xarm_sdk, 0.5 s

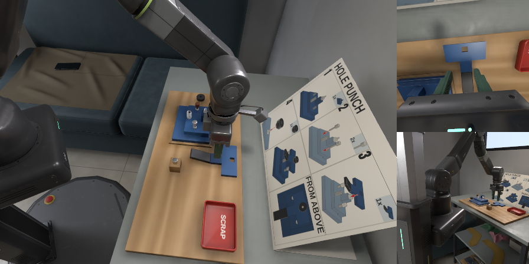R 553 -246 837, 0 0 -100, -57 -82 0, 47. Camera 312 -538 1346, 33 55 -77, 87 -48 3
arm.set_servo_cartesian([552.6, -245.6, 836.8, -179.9, -0.3, -34.7])
arm.set_gripper_position(366)

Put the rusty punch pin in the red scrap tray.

arm.set_servo_cartesian([570.4, -142.7, 888.8, -180.0, -0.2, -34.7])
arm.set_gripper_position(235)
